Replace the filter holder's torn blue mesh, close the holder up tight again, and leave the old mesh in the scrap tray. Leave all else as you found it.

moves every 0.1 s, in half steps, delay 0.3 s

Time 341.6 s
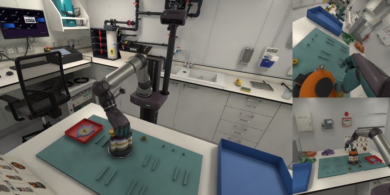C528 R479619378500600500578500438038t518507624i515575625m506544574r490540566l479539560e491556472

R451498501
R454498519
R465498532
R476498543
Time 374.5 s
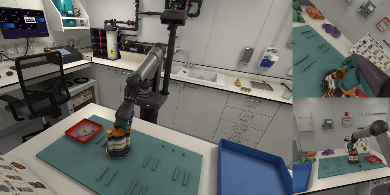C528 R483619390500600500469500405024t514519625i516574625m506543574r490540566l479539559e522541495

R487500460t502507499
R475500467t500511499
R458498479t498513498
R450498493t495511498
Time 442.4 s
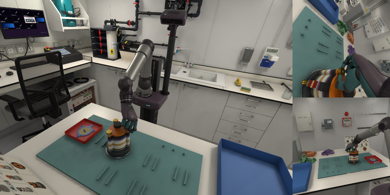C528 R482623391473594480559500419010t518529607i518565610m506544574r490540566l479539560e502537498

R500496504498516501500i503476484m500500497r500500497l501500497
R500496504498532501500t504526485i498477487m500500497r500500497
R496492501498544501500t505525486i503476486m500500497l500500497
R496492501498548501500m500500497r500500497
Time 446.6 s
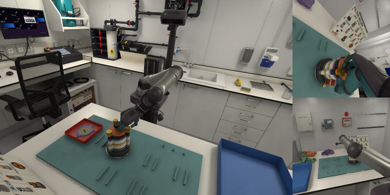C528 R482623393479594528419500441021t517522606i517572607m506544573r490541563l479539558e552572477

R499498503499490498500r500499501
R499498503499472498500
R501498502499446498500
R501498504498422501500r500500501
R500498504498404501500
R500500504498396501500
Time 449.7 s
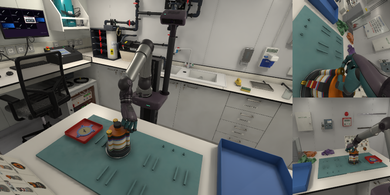C528 R482623390472594480558500419010t518529606i523564607m506543571r490540563l479539557e502537498

R500498504501550502500t507524486i495480488m500500497l500500498
R496498501499550503500t507519489i500482490m500500497r500501497l500500498
R496498501499550503500t506515491i500485492m500500497r500501497l500501498
R494496502498552501500t504512493i501487493m500500497l500501498
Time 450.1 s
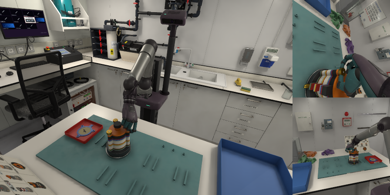C528 R482624391469594488538500407008t515530607i521562607m506543567r490540560l479540554e507537499

R494496502498552501500t501513493i503485492m500501498r499501498e594532482
R494496502498550501500t500515492i503482490l500501499
R495496504498550501500t500518490i504480488m500501499r499501499
R495494504498550501500t501520489i505478486r500502499l500501500
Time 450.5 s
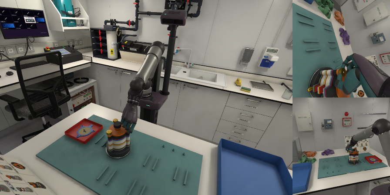C528 R482624392466594497510501401008t520531606i518563608m507544564r490541557l479541551e519539498

R497494503501552502500t501521488
R495494504501552502500i505477485
R495494504500552500500t500521489
R495494504500550500500
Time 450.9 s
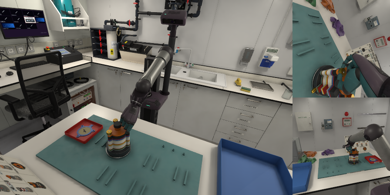C528 R482624392467594506482500402008t521531605i518563608m506545562r490543556l478542551e534545494

R495494504500550500500e552566461
R495494504500550500500
R495494504500552500500t499520489i505478485
R496496506500552500500
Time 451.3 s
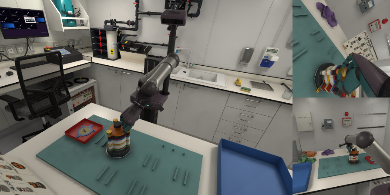C528 R482624392470594516455500411008t521531606i518563608m506545562r490543556l478542551e545555489

R496496506501552502500
R496496506501546502500t500519490i505479486
R496496506500534500500
hold
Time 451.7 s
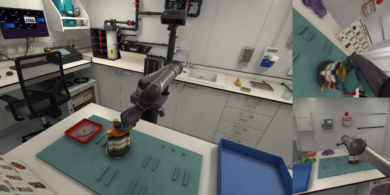C528 R483624392475594524432500427008t520531606i518563608m506545562r490543556l478542551e551565483

hold
hold
Rt499518491
hold
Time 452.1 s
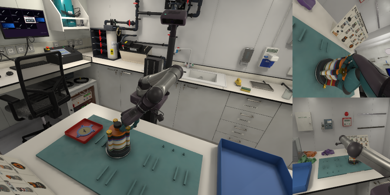C528 R483624392479594527420500440008t520531606i518563608m506545562r490543556l478542551e552571478

Rt499518492
Rt499509496i502489494
Rt501500500i500499500
Rt501498500i500502500
Rt500496500i500504500
Rt498491501i499508499m500499503r500498502l500499502
Rt496491501i499508499m500499506r500499504l500499503
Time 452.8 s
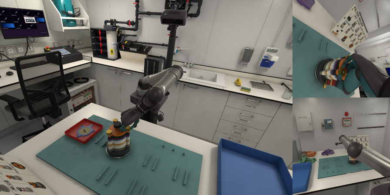C528 R483623393480594528419500441010t520530606i517564609m506545562r490543556l478542551e552571478

Rt497495500i499504499m500500507r500498507l501498506
Rt498500499m500500506l500499504
Ri500499500m500500506r500500504l500500503
Ri500499500r500500502l500500502
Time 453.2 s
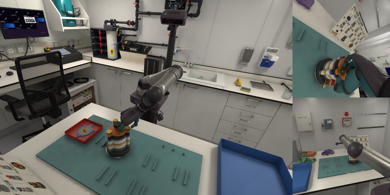C528 R482623393480594528419500441022t518521607i517573608m506544567r490542558l478541553e551571478

Rr500500502
Rm500500501
Rr500500502l501500501
Rr500499501
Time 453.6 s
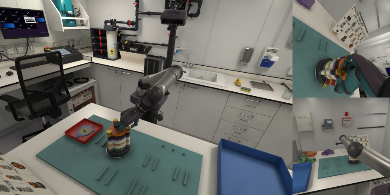C528 R482623393480594528419500441021t517522606i517572608m506544573r490541564l478540558e551571478

R499498503500488500500r500499501
R499498503500468500500l500499501
R501498502500442500500
R501498504500420500500
R501498504500404500500
R500500504500396500500
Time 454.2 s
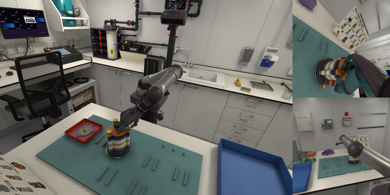C528 R482623393478594527423500436021t517522606i517572608m506544574r490540566l479540559e551569479

R499500503497396499500
R499498503497398499500
R499494503497402499500e337420544
R499492503496404500500
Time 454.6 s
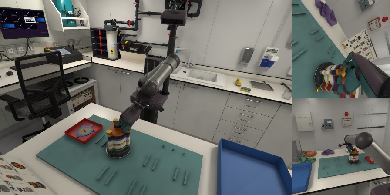C528 R482624392468594514462502407021t517522606i517572608m506544574r490540566l479539559e543553489

R499490503496408500500i500499500
R499490503496418500500t500501500
R498488501497430499500
R498492501497452497500
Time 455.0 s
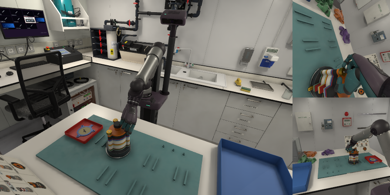C528 R482624392466594496518502402021t517522606i517572608m506544574r490540566l479539559e518539497

hold
hold
hold
hold
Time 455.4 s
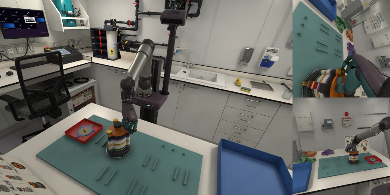C528 R482623391471594481556501417019t517523606i517571608m506544574r490540566l479539559e502537499

hold
hold
Rt501505500i501494500
Rt501511500i502488500
Ri501489500
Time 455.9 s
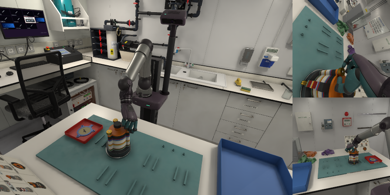C528 R482623391473594479559500420019t517523606i517571608m506544574r490540566l479539559e500537499

Rt500506500i500499500
Rt500506496i501491494m500500499r500500499l500500499
Rt502516490i504481487m500500497r500500497l501500497
R499498503500502500500t503523485i506475482
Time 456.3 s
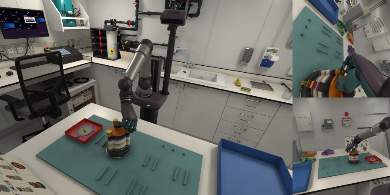C528 R482623391473594479559500420011t517528607i517564609m506544574r490540566l479539559e500537499

R500498504500516500500t503523487i505476484m500500497r500500497l501501497
R500498506500532500500t503526486i505474483m500500497r500500497l501501497
R501498504500544500500m500500497e553500504
R501498504500548500500m500500497r500500497l500500498
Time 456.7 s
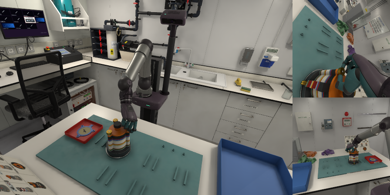C528 R482623391472594480559500419010t518529606i518564607m507544571r490540563l479539557e500537498

R501498504500550500500i506473482m500500497r500500497l500500498
R501500504500550500500
R501500504500550500500m500500497r500501498l500501498
R501500504500550500500
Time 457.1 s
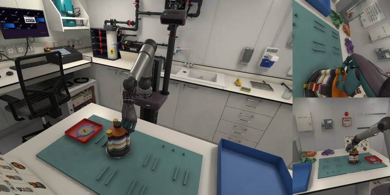C528 R482623391469594487539500408009t518530606i518564608m507544567r490540560l479540554e507537499

R501498502501552502500
R501498502501552502500m500501498r499501499l500501499
R501498502499552503500
R501498502498550501500e593550476
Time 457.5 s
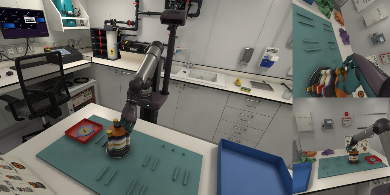C528 R482623392467594496511500401009t518530606i518564608m507544564r490541558l479541552e518539498

R501498502498550501500r500501499
R501498502498552501500
R501498502501552502500
R501498502501552502500
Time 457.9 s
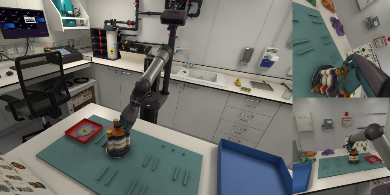C528 R482623392467594506483500401010t518530606i518564608m507545563r490541557l478542551e532545494

R501498502501550502500
R501498502500550500500
R501498502500550500500
R501498502500552500500
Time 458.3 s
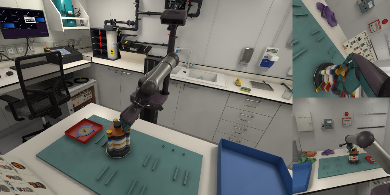C528 R482623393469594516456500410010t518530606i518564608m507545563r490542556l478542551e544554489

R501498502500552500500
R501498502500548500500
R501498502500536500500
hold
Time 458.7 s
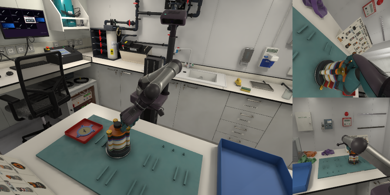C528 R482623393475594524432500426010t518530607i518564608m507545563r490542556l478542551e550563483

hold
hold
hold
Rt502520490i504478487r500501500
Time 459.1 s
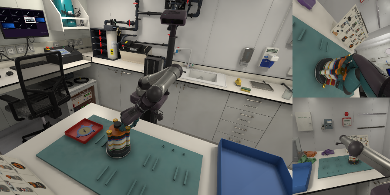C528 R482623393480594528420500440010t518530607i518564608m507545563r490542556l478542551e551569478

Rt500507497i501492497
Rt500499500i500501500r500499500
Rt500497500i499503500r500499500
Rt500494501i499505500
Rt499492501i499507499m500499505r500500503l500499504
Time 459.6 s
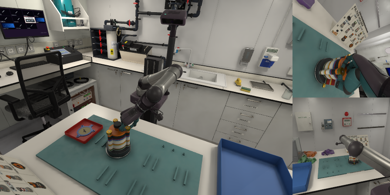C528 R482623393480594528419500441010t518530607i518564609m507545563r490543556l478542551e551570478

Rt499495500m500499506r500499504l500499503
Rt500498499i500503499m500500506r500499507l501498506
Rt500501499i500500499m500500506l500499503
Ri500499500m500500506r500500504l500500503
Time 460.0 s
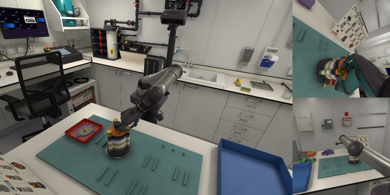C528 R483623393480594528419500441018t517524608i517569609m507544563r490542557l478541552e551570478

Rl500500502
Rr500500502l501499502
Rl501499502
hold
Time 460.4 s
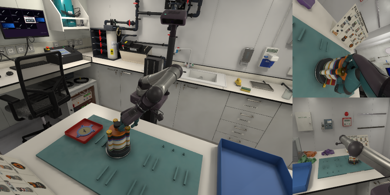C528 R483623393480594528419500441021t517522607i517572607m507544572r490541564l478540557e551570478

R499498503498496501500
R499498503498480501500
R501498502500460500500
R501498502500434500500
R501498502500414500500e462412563
